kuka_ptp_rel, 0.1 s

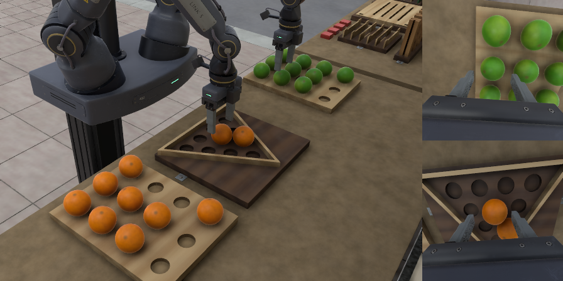R joints -30 47 -6 106 -22 38 44, 417 -27 82, 1 0 -100, 0 100 0, 70. L joints 21 24 -7 112 -25 38 -7, 378 379 97, 0 0 -100, -1 100 0, 70. Torso joints 542. Base. Camera 952 -806 701, -48 66 -58, 79 61 3

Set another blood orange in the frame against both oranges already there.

R: PTP_REL {A1 1.12, A2 -3.17, A3 -1.27, A4 2.84, A5 0.42, A6 -0.40, A7 0.39}
L: PTP_REL {A1 0.00, A2 -0.06, A3 0.02, A4 -0.03, A5 0.03, A6 0.10, A7 -0.03}
